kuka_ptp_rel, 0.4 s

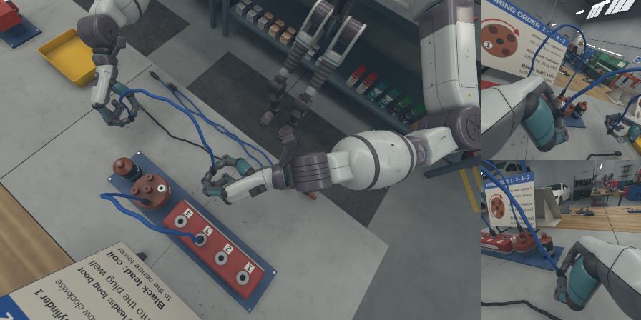R joints 96 48 -78 74 100 -38 23, 912 -232 76, -4 60 -80, 100 7 0, 3, tips 24 41 133, 27 73 135, 9 56 79. L joints 87 46 -65 88 87 -28 53, 888 100 166, 6 -87 -49, -100 -6 -1, 5, tips 24 -39 133, 27 -75 136, 9 -56 78. Torso joints 465. Base. Camera 994 231 719, -31 -16 -94, -64 77 8

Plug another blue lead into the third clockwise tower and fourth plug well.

R: PTP_REL {A1 -1.74, A2 0.77, A3 3.25, A4 6.74, A5 2.76, A6 5.43, A7 9.17}
R: GRIP(0.0)
L: PTP_REL {A1 1.38, A2 -0.89, A3 -1.34, A4 -1.32, A5 -0.79, A6 -3.73, A7 -3.39}
L: GRIP(0.0)
